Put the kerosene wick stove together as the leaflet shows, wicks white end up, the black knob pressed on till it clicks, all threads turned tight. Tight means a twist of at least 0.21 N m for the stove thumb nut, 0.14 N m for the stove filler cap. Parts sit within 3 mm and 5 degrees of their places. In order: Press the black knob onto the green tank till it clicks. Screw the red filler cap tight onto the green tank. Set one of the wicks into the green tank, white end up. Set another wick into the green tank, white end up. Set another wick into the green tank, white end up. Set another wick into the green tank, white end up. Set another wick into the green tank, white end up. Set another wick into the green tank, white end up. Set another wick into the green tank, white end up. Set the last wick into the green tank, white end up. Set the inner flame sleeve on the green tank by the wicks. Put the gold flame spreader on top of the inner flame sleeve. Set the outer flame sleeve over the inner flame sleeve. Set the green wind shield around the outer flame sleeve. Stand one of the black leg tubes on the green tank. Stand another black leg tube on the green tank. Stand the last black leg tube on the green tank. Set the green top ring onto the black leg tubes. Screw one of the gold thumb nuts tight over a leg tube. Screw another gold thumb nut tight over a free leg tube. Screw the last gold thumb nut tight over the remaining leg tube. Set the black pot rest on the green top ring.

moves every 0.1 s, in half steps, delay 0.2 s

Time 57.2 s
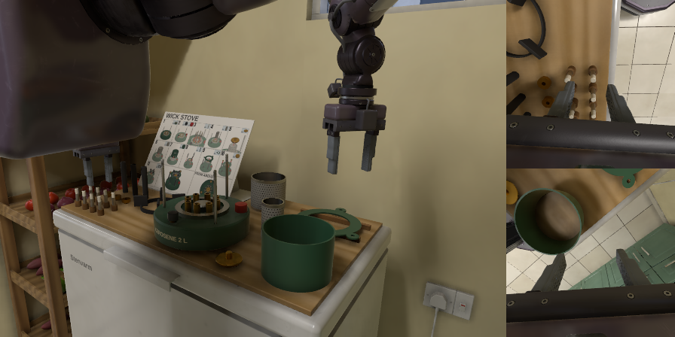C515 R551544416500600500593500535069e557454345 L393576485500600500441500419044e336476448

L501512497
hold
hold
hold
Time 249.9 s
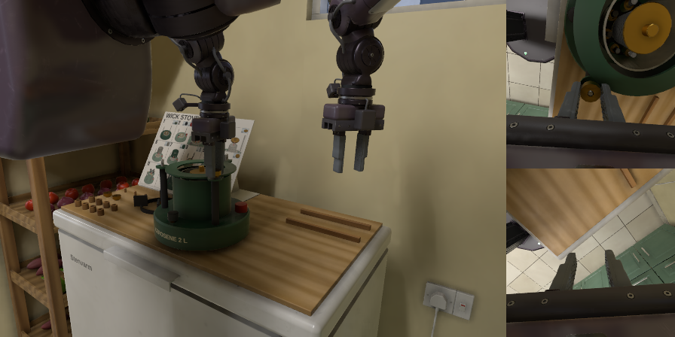C515 R551544417499600500593501536039e558456346 L481554439500600500553500585027e423434441

L499500498499618498500e505500496
L499500498500608500500
L497498499500568500500
L497498499500524500500
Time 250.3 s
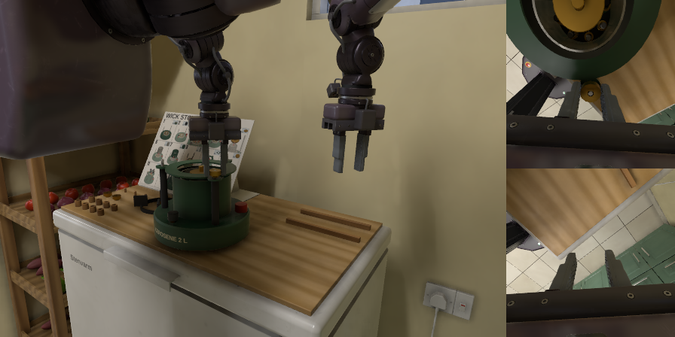C515 R551544417499600500593501536039e558456346 L481554439500600500599500512027e423433440

hold
hold
L497498499500498500510
hold
L497498499500496500500
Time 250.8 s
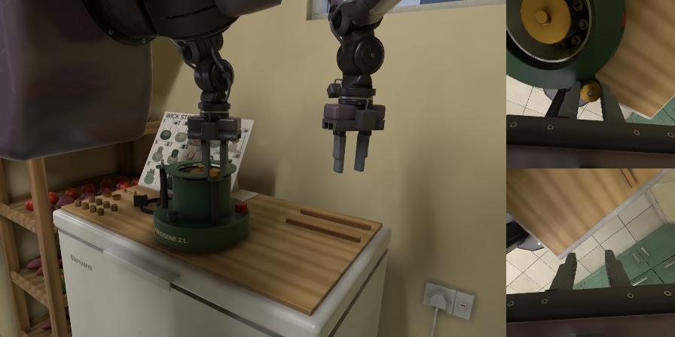C515 R551544417499600500593501536039e558456346 L481554439500600500598500482027e424432438

L497498499500488500500
L497500497500448500500e488530535
L497500499500406500500
L496500500500386500500
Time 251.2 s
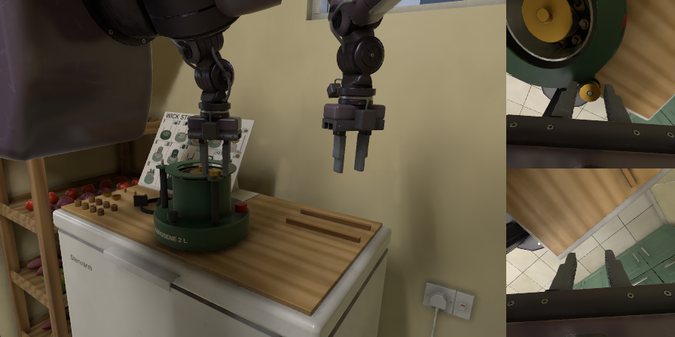C515 R551544417499600500593501536039e558456346 L481554439500600500599500486037e424432438

L496498500500384500500
L497498497500384500500
L497498497500382500500
L497500499502382499500
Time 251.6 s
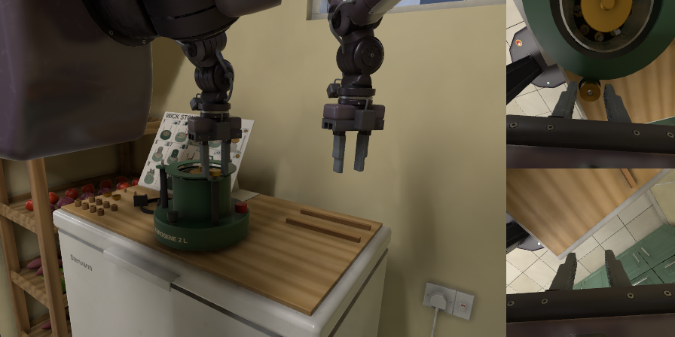C515 R551544417499600500593501536039e557456346 L481554439500600500579500561037e420440447

L497500499502384499500
L497498499500384500500
L497498499500382500500e496532517
L497500499500382500500
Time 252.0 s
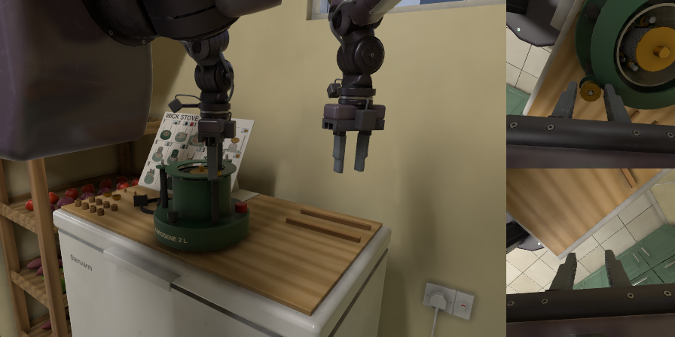C515 R551544417499600500593501536039e558456346 L481554439500600500512500599037e417448453

L497500499500384500500e497522510
L497500499502384499500
L497498499502382499500e496526510
L495498498500382500500e497522508
